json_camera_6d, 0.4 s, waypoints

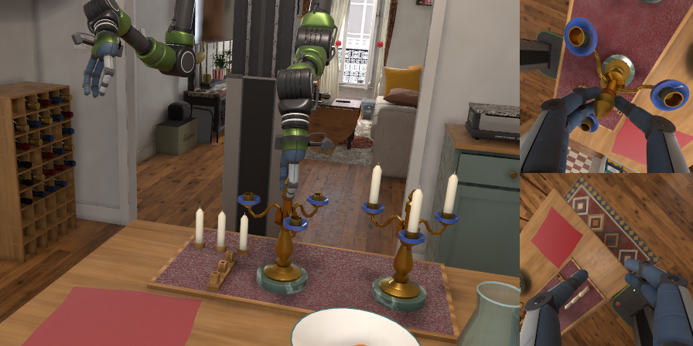R -423 -216 1344, -18 98 -3, -64 -9 77, 51, tips 0 -35 145, 12 33 146, -12 33 146. L 67 36 1187, -7 88 48, 4 48 -88, 18, tips 0 18 144, 12 -17 146, -12 -17 147. Base. Camera 632, 6 -95 -30
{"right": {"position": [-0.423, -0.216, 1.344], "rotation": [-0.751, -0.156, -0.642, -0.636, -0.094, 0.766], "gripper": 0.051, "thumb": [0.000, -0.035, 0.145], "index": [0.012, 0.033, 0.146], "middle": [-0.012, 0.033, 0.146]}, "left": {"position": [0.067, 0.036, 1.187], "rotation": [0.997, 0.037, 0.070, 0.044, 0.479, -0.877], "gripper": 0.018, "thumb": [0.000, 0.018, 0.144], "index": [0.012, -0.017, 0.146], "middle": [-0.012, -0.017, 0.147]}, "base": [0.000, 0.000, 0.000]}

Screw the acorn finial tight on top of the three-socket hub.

{"right": {"position": [-0.422, -0.216, 1.343], "rotation": [-0.751, -0.156, -0.642, -0.636, -0.094, 0.766], "gripper": 0.051, "thumb": [0.000, -0.035, 0.145], "index": [0.012, 0.033, 0.146], "middle": [-0.012, 0.033, 0.146]}, "left": {"position": [0.067, 0.036, 1.187], "rotation": [0.992, 0.018, 0.124, 0.100, 0.481, -0.871], "gripper": 0.023, "thumb": [0.000, 0.022, 0.144], "index": [0.012, -0.020, 0.146], "middle": [-0.012, -0.020, 0.147]}, "base": [0.000, 0.000, 0.000]}
